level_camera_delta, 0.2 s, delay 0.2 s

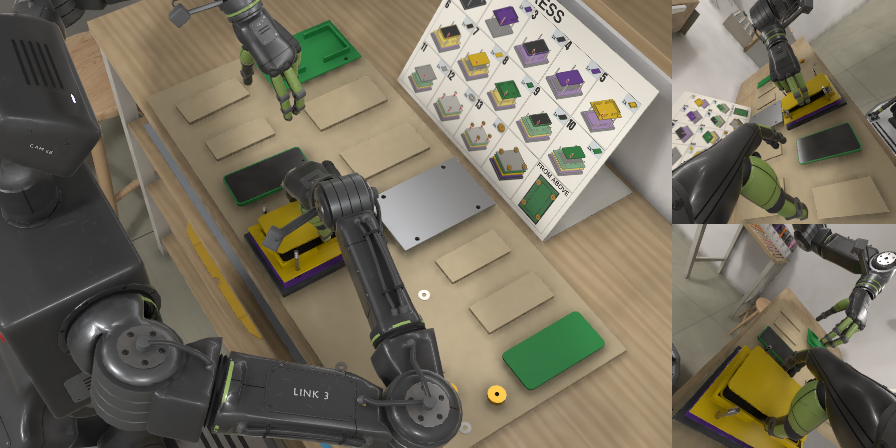R -43 1114 814, 9 98 16, -52 -10 85, 66, tips 15 6 124, 23 87 125, 6 88 125, -10 43 56, -22 41 51. L -113 1063 1019, 1 100 0, -72 1 69, 89, tips 15 5 125, 24 -99 126, 6 -98 125, -10 -40 66, -21 -39 59. Base. Camera 1191, 0 81 58, 100 0 0

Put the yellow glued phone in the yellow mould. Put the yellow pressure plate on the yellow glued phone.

R501500499500500500485t502526497i499489500m500488499r499500501l501499500 L501499499500500500501t500500500i500499500m500500500l500500500 B500500500
